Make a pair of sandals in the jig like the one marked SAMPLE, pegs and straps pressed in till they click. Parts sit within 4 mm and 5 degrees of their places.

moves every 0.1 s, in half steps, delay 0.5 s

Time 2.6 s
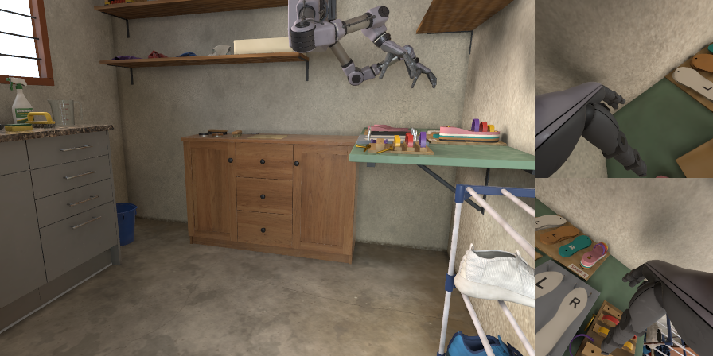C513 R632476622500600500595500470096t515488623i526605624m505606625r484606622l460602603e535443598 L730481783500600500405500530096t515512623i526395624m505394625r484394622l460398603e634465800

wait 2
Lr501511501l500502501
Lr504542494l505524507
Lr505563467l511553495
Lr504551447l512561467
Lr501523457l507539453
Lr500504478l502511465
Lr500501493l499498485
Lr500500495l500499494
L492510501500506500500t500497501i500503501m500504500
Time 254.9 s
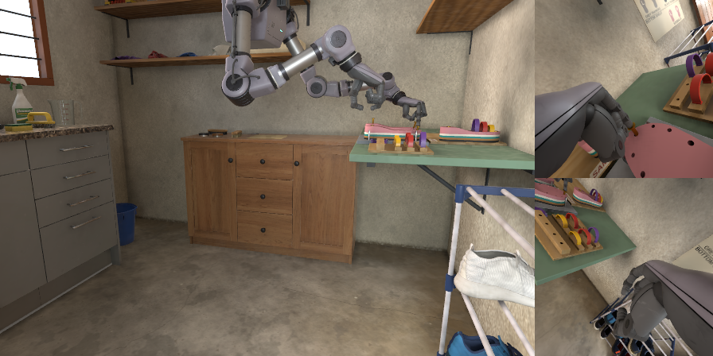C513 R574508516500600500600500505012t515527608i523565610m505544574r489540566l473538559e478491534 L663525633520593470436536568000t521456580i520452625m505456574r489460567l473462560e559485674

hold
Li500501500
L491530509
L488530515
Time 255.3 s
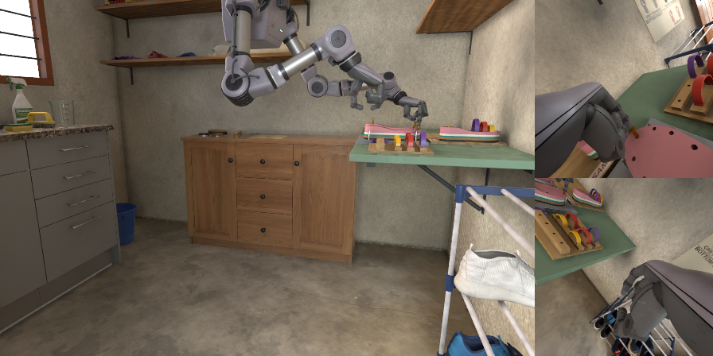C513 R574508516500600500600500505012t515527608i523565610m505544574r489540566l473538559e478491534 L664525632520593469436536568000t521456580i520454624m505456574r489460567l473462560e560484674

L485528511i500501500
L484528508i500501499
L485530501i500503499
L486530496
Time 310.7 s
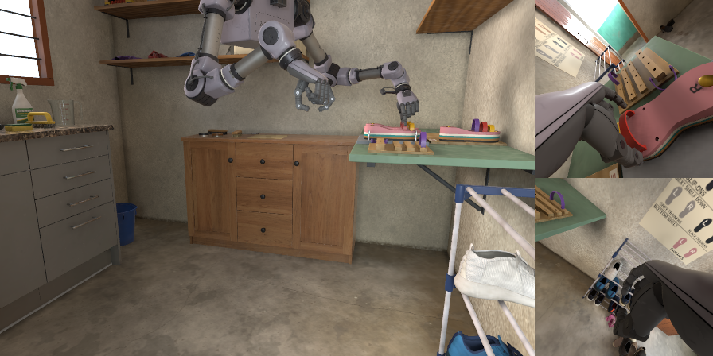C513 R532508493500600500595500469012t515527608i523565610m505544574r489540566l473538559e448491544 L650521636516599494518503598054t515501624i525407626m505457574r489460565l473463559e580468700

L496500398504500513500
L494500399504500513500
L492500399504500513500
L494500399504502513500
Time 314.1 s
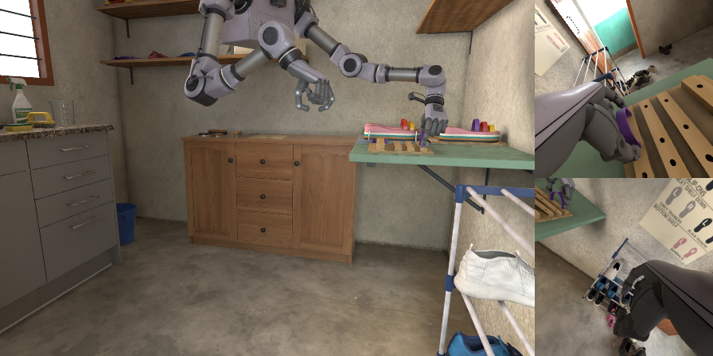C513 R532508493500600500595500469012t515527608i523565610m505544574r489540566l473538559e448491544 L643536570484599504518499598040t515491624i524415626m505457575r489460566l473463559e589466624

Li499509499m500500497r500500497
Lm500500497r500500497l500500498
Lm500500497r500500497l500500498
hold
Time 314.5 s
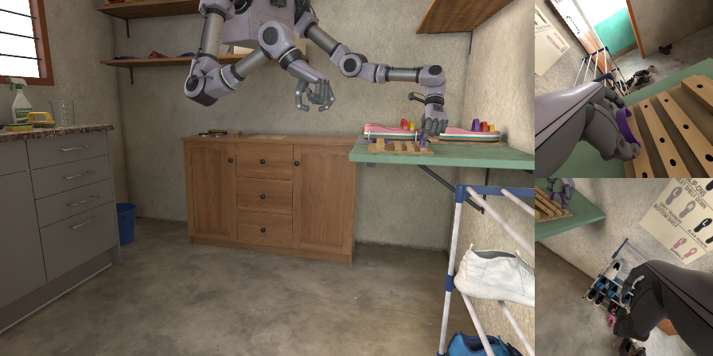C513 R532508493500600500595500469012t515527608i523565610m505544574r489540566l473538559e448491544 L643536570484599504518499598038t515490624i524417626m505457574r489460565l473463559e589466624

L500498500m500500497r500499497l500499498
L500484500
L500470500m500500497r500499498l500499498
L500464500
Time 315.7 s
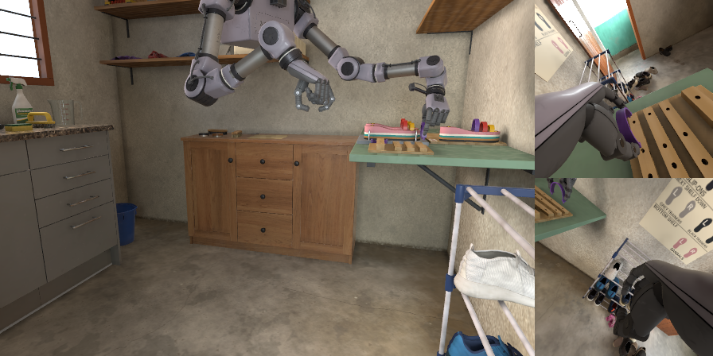C513 R532508493500600500595500469012t515527608i523565610m505544574r489540566l473538559e448491544 L643527570484599504518499598038t515490625i524418626m505456564r488458557l472461551e587469627

L487500606
L488502603
L490500602
L488500603
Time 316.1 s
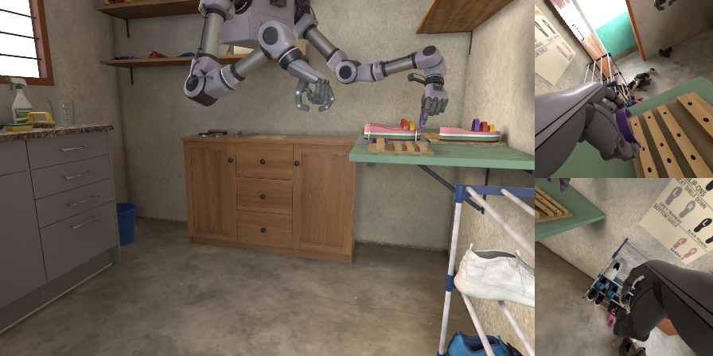C513 R532508493500600500595500469012t515527608i523565610m505544574r489540566l473538559e448491544 L642518575484599504518499598038t515490625i524418626m505455563r488457556l472460551e586473632

L489500605
L488502603
L489502605
L490500602
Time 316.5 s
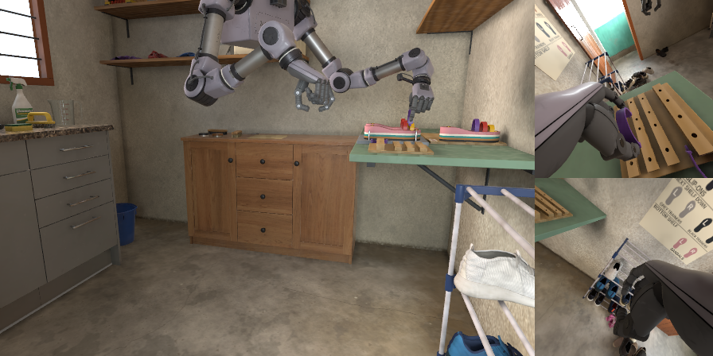C513 R532508493500600500595500469012t515527608i523565610m505544574r489540566l473538559e448491544 L640517597484599504518499598038t515490625i524418626m505455563r488457556l472460550e583480654

L489500601
L490500602
L490500596498498501500
L492500578
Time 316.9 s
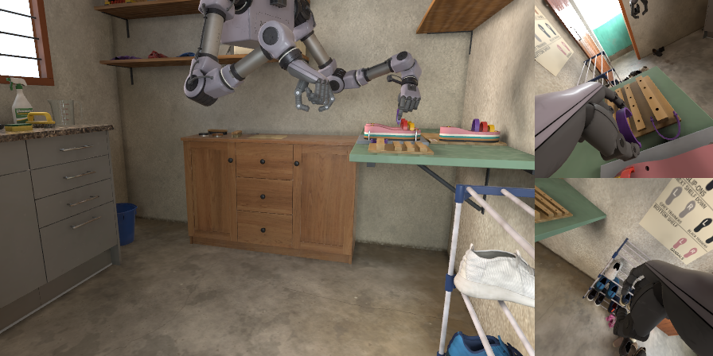C513 R532508493500600500595500469012t515527608i523565610m505544574r489540566l473538559e448491544 L637517623484599504518499598038t515490625i524418626m505455563r488457556l472460550e581475686

L495500554
L496500527501500502500
L499500509
hold
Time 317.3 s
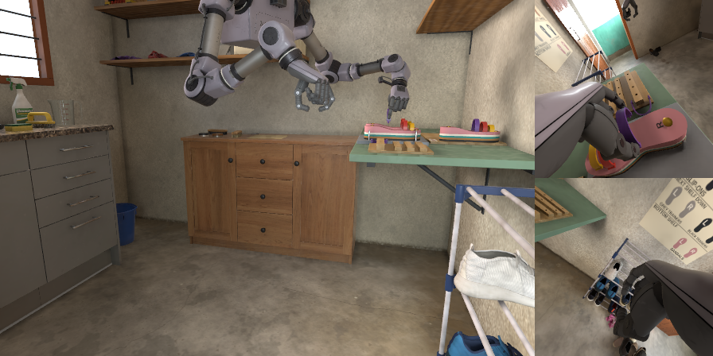C513 R532508493500600500595500469012t515527608i523565610m505544574r489540566l473538559e448491544 L634517642484599504518499598038t515490625i524418626m505455563r488457556l472460550e581464705

hold
B500501500
B503509500
B508523500
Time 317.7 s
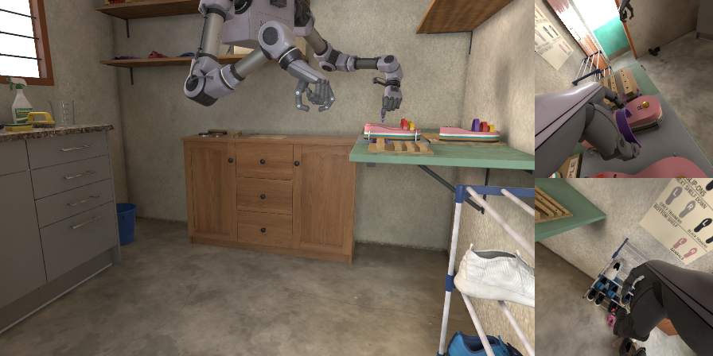C513 R532508493500600500595500469012t515527608i523565610m505544574r489540566l473538559e448491544 L633517655483599503517500598038t515490625i524418626m505455563r488457556l472460550e581451716

B512537501
B514545501
B515545501
B512537500
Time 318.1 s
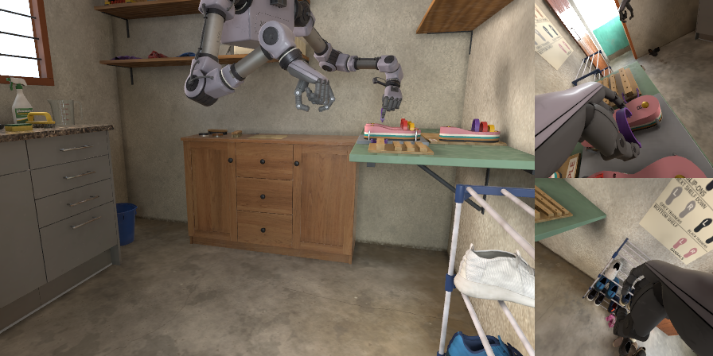C513 R532508494500600500595500469012t515527608i523565610m505544574r489540566l473538559e450491545 L633518656483598503518500598038t515490625i524418626m505455563r488457556l472460550e582451717

B507522500
hold
hold
hold
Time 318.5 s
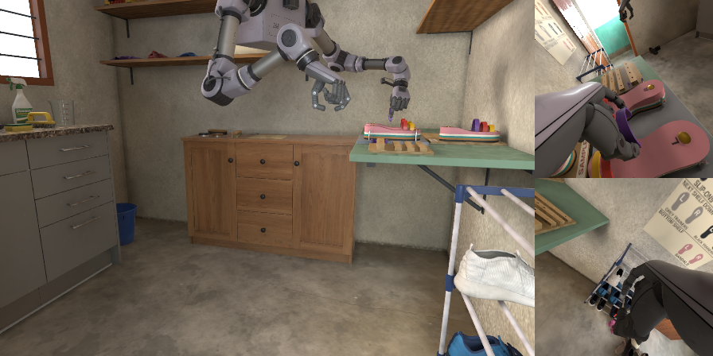C513 R549508505500600500595500470012t515527608i523565610m505544574r489540566l473538559e465491555 L650517667483598504517499598038t515490625i524418626m505455563r488457556l472460550e597451728

hold
hold
hold
L500512500502498499500
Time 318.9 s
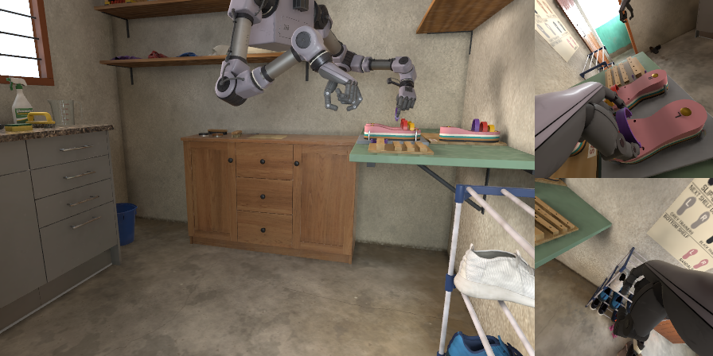C513 R554508508500600500595500470012t515527608i523565610m505544574r489540566l473538559e471491559 L655517671483598503517500598038t515490625i524418626m505455563r488457556l472460550e603451731

L500522500503496501500
L499524498503496501500
L501520497502496499500
L502512499
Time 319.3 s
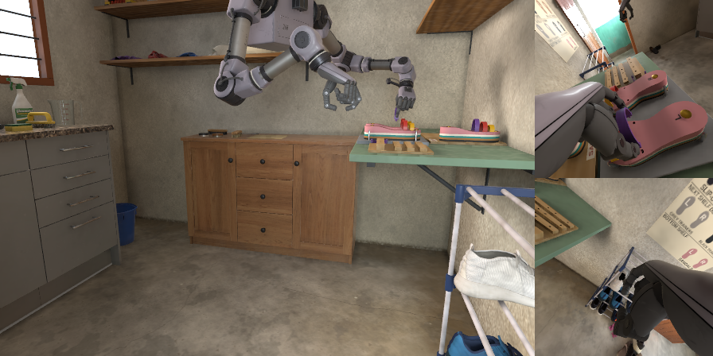C513 R553508508500600500595500470012t515527608i523565610m505544574r489540566l473538559e470491558 L654517670483598503517500598038t515490625i524418626m505455563r488457556l472460550e602451731

L500504500
hold
hold
L500508500502500499500
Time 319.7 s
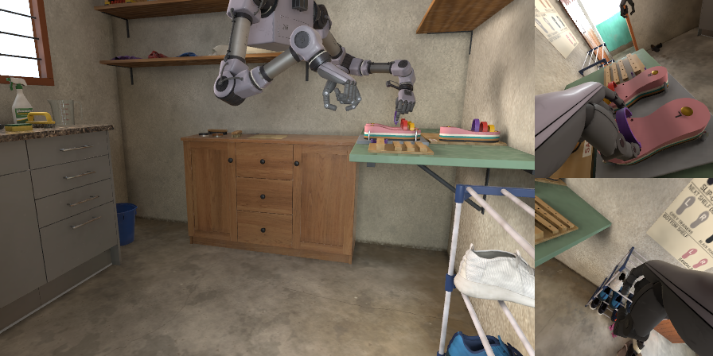C513 R553508508500600500595500470012t515527608i523565610m505544574r489540566l473538559e470491558 L654522670482598505515498599038t515490625i524418626m505455563r488457556l472460550e600456729

L500516500
L500518500
L500516500
hold
L496508501
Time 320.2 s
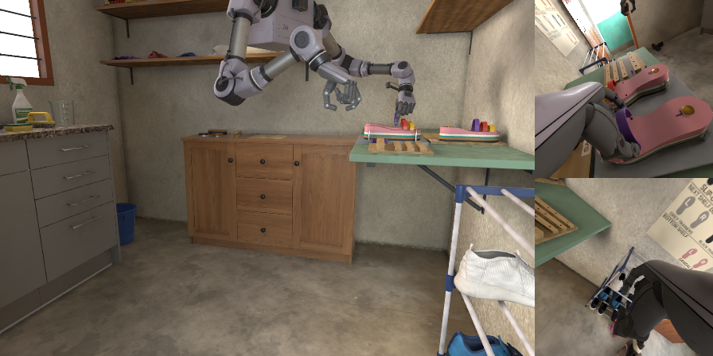C513 R553508508500600500595500470012t515527608i523565610m505544574r489540566l473538559e470491558 L654523670483598505514498599038t515490625i524418626m505455563r488457556l472460550e600457728

hold
hold
hold
L498496501
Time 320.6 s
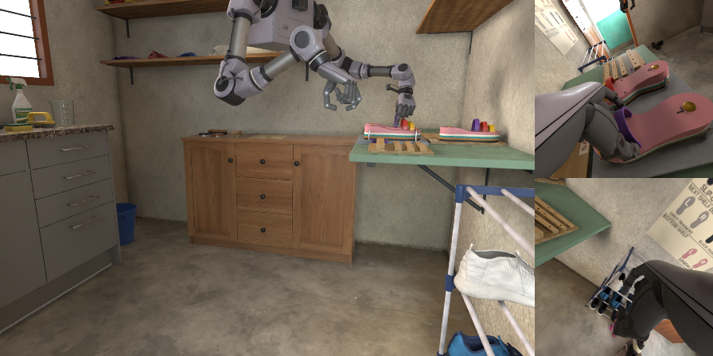C513 R553508508500600500595500470012t515527608i523565610m505544574r489540566l473538559e470491558 L655526670483598505514497599038t515490625i524418625m505455563r488457556l472460550e599459726

L498488501
L498482501
L500482500
L500490500
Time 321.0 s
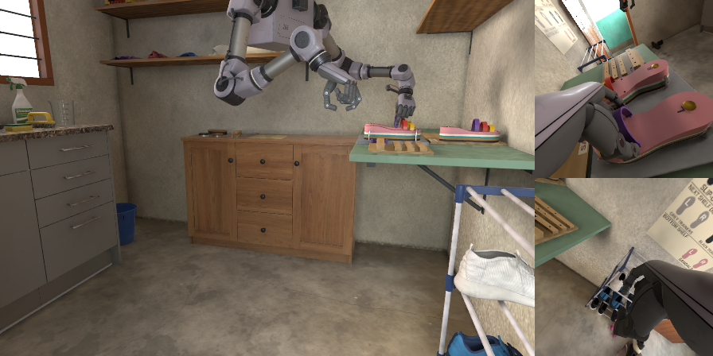C513 R553508508500600500595500470012t515527608i523565610m505544574r489540566l473538559e470491558 L655526670483598506514497599038t515490625i524418625m505455563r488457556l472460550e599459726

L500496500
hold
hold
L499504503494502494500
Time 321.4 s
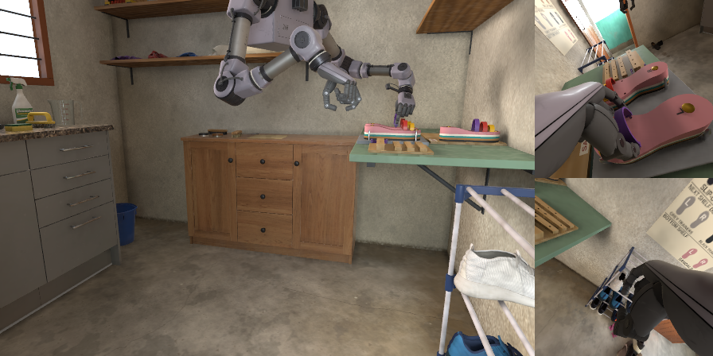C513 R553508508500600500595500470012t515527608i523565610m505544574r489540566l473538559e470491558 L654523670483598506514497599039t515490625i524418625m505455563r488457556l472460550e600456729

L497508505488504489500
L497512505491504491500
L499514503493504492500
L500514500
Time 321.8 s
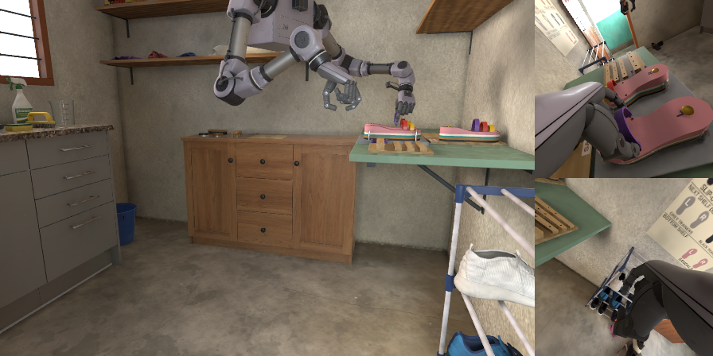C513 R553508508500600500595500470012t515527608i523565610m505544574r489540566l473538559e470491558 L654522670483598505514497599039t515490625i524418625m505455563r488457556l472460550e600456729

L500516500
L500510500
hold
hold
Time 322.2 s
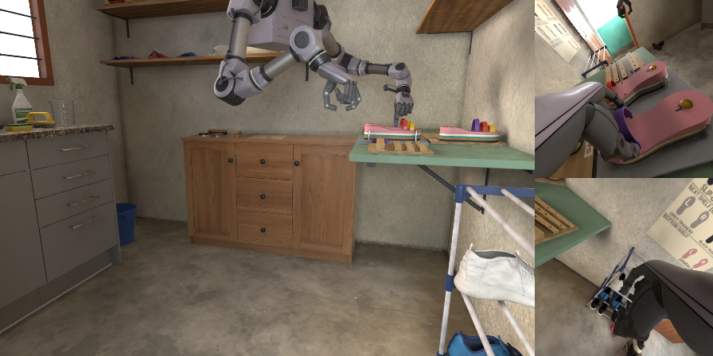C513 R553508508500600500595500470012t515527608i523565610m505544574r489540566l473538559e470491558 L654524670489599500517502599039t515490625i524418625m505455563r488457556l472460550e599453732

L500500500
Lt501493500i499506500
Lt500498500i500502500
Lt500501500i500499500
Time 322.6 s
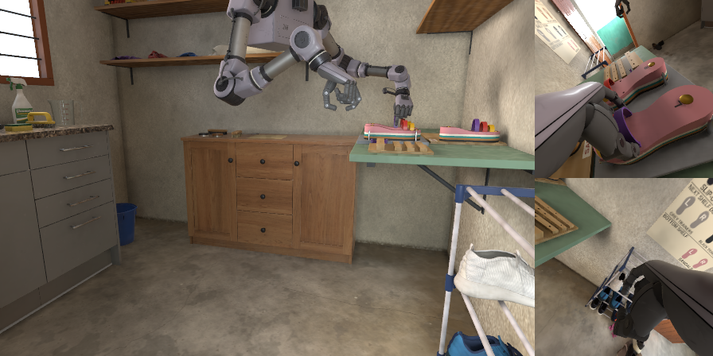C513 R553508508500600500595500470012t515527608i523565610m505544574r489540566l473538559e470491558 L654527670491600498517503598039t515490625i524418625m505455563r488457556l472460550e598455731

hold
Lt500501500i500499500
Lt500501500i500499500
Lt500503500i500497500
Lt500505500i500495500m500501503r500501503l500501502
Lm500500506r500502506l500501504
Lm500500506r500503507l500501504
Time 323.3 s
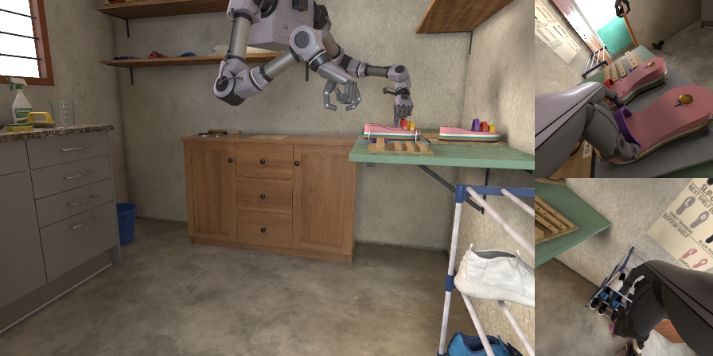C513 R553508508500600500595500470012t515527608i523565610m505544574r489540566l473538559e470491558 L654527671491600499517503598042t514492625i524415626m505455563r488457556l472460550e598455731

L500496500t501501500m500500506r500501506l500501505
L500478500m500501505r500500504l500501504
L502456499m500501504r500500503l500501504
L499438496501496502500
L492432488503490503500r500500501
L478456472507480508500m500500501
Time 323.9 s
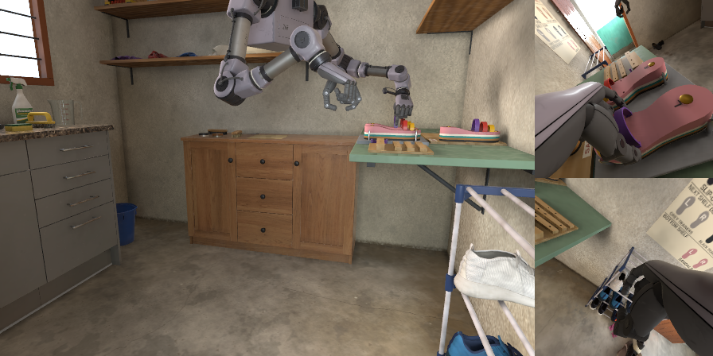C513 R553508508500600500595500470012t515527608i523565610m505544574r489540566l473538559e470491558 L654527671491600499517503598048t514496625i524411626m505455568r489460561l473461554e598455731

L467486458510470511500
L463500453510466511500
L465502457508464510500
L468502460506464506500
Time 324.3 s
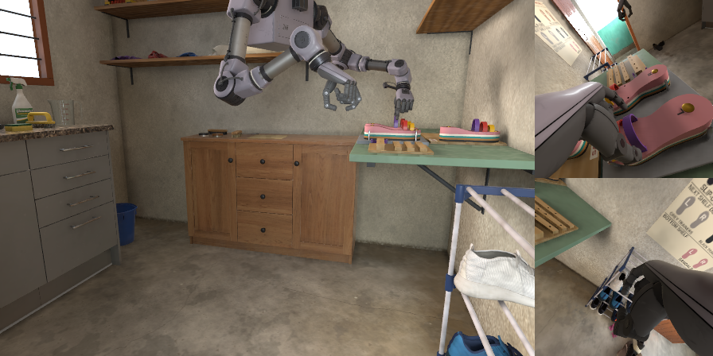C513 R553508508500600500595500470012t515527608i523565610m505544574r489540566l473538559e470491558 L654516670490600499515502599048t515497625i524411626m505456573r489460566l473462559e603439737

L468500460504464505500
L468500460501462504500
L469500464499460504500
L470500468497462503500
